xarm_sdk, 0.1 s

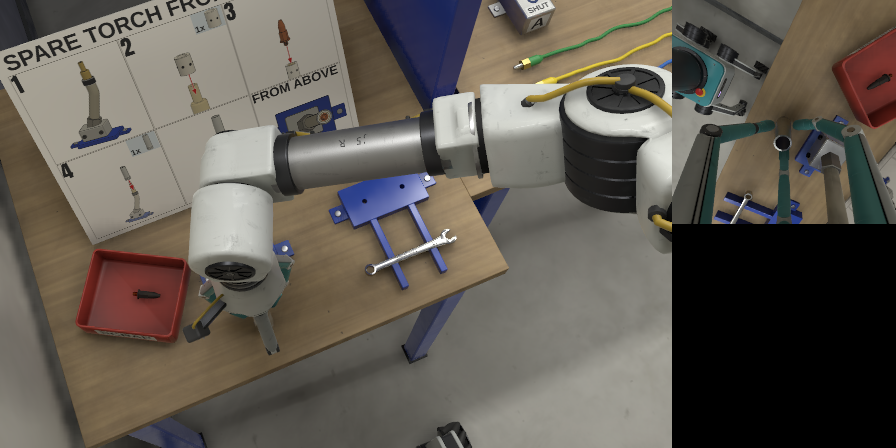R 438 125 46, -1 0 -100, 100 1 -1, 30, tips 0 -22 198, 19 11 198, -18 11 198. Camera 183 125 980, 34 -14 -93, -35 -94 1
arm.set_servo_cartesian([437.7, 125.2, 45.6, -179.5, 0.3, 90.8])
arm.set_gripper_position(146)
arm.move_thumb(0.0, -21.8, 198.4)
arm.move_index(18.8, 10.6, 198.0)
arm.move_middle(-17.9, 10.7, 198.3)

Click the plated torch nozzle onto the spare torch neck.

arm.set_servo_cartesian([438.0, 124.7, 22.3, -179.7, 0.2, 90.8])
arm.set_gripper_position(183)
arm.move_thumb(0.0, -25.4, 199.3)
arm.move_index(21.7, 12.8, 199.1)
arm.move_middle(-21.6, 12.6, 199.2)
